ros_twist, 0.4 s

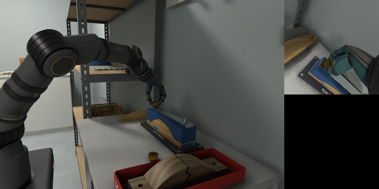R 582 106 930, 0 0 -100, 100 0 0, 24, tips 12 20 104, 18 57 106, 3 57 106. Base. Camera 229 -571 1118, 39 90 -20, 92 -40 1

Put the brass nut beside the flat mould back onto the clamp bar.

twist: {linear: {x: 0.000, y: 0.000, z: 0.000}, angular: {x: 0.00, y: 0.00, z: 0.00}}
gripper: {position: 0.043}
thumb: {thumb_x: 0.000, thumb_y: -0.026, thumb_z: 0.000}
index: {index_x: 0.000, index_y: 0.029, index_z: 0.000}
middle: {middle_x: 0.000, middle_y: 0.029, middle_z: -0.001}
cmd_vel: {linear: {x: 0.000, y: 0.000}, angular: {z: 0.000}}
